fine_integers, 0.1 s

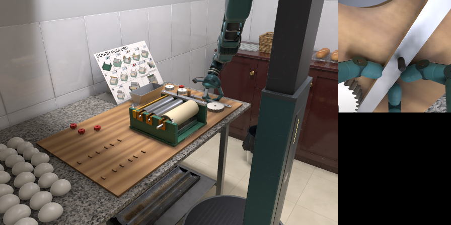R 328 -307 9, 0 0 -100, -6 -100 0, 23, tips 0 -26 136, 15 9 135, -14 8 135. Base. Camera -318 969 644, 53 -72 -44, -81 -58 -1
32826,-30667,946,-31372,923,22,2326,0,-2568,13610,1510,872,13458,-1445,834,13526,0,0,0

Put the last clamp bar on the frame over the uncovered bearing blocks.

33061,-30704,2135,-31516,1203,-103,758,0,-1601,13218,829,514,13003,-662,402,12927,6,0,1
